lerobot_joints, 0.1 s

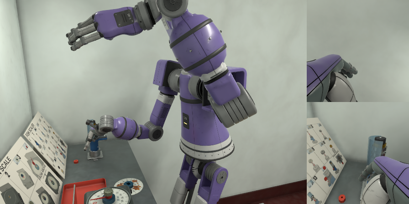R joints 23 6 -7 103 -43 -99 107, 467 -327 139, 50 -20 -84, -25 -96 8, 55, tips 15 -1 124, 15 94 126, 6 43 74, -10 40 66. L joints 98 56 -31 91 -95 77 -101, 507 246 677, 32 -86 -40, -93 -36 3, 96, tips 15 12 123, 21 -106 124, 4 -106 125, -13 -107 122. Torso joints 530. Base. Camera 629 865 648, -42 -88 -24, -90 43 -1
{"right_j1.pos": 23.1, "right_j2.pos": 6.3, "right_j3.pos": -7.0, "right_j4.pos": 103.1, "right_j5.pos": -42.9, "right_j6.pos": -98.6, "right_j7.pos": 107.4, "right_grip.pos": 57, "right_thumb_x.pos": 14.7, "right_thumb_y.pos": -0.9, "right_thumb_z.pos": 124.2, "right_index_x.pos": 14.8, "right_index_y.pos": 94.0, "right_index_z.pos": 125.8, "right_middle_x.pos": 6.5, "right_middle_y.pos": 43.3, "right_middle_z.pos": 74.3, "right_ring_x.pos": -9.8, "right_ring_y.pos": 40.3, "right_ring_z.pos": 65.6, "left_j1.pos": 97.5, "left_j2.pos": 56.0, "left_j3.pos": -30.5, "left_j4.pos": 91.2, "left_j5.pos": -94.7, "left_j6.pos": 77.5, "left_j7.pos": -100.8, "left_grip.pos": 100, "left_thumb_x.pos": 15.1, "left_thumb_y.pos": 12.0, "left_thumb_z.pos": 123.1, "left_index_x.pos": 21.1, "left_index_y.pos": -105.7, "left_index_z.pos": 124.2, "left_middle_x.pos": 4.0, "left_middle_y.pos": -106.2, "left_middle_z.pos": 125.3, "left_ring_x.pos": -12.6, "left_ring_y.pos": -106.9, "left_ring_z.pos": 121.5, "t1.pos": 529.9, "forward.pos": 0.0, "left.pos": 0.0, "turn_left.pos": 0.0}

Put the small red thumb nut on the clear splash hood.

{"right_j1.pos": 27.0, "right_j2.pos": 11.6, "right_j3.pos": -8.0, "right_j4.pos": 93.1, "right_j5.pos": -33.6, "right_j6.pos": -91.9, "right_j7.pos": 110.5, "right_grip.pos": 57, "right_thumb_x.pos": 14.3, "right_thumb_y.pos": -0.5, "right_thumb_z.pos": 124.4, "right_index_x.pos": 14.9, "right_index_y.pos": 93.9, "right_index_z.pos": 125.8, "right_middle_x.pos": 6.5, "right_middle_y.pos": 43.9, "right_middle_z.pos": 73.6, "right_ring_x.pos": -9.8, "right_ring_y.pos": 40.6, "right_ring_z.pos": 65.7, "left_j1.pos": 97.4, "left_j2.pos": 56.0, "left_j3.pos": -30.5, "left_j4.pos": 91.1, "left_j5.pos": -94.7, "left_j6.pos": 77.4, "left_j7.pos": -100.8, "left_grip.pos": 100, "left_thumb_x.pos": 15.0, "left_thumb_y.pos": 12.0, "left_thumb_z.pos": 123.1, "left_index_x.pos": 21.1, "left_index_y.pos": -105.6, "left_index_z.pos": 124.2, "left_middle_x.pos": 3.9, "left_middle_y.pos": -106.2, "left_middle_z.pos": 125.3, "left_ring_x.pos": -12.6, "left_ring_y.pos": -106.9, "left_ring_z.pos": 121.5, "t1.pos": 530.1, "forward.pos": 0.0, "left.pos": 0.0, "turn_left.pos": 0.0}
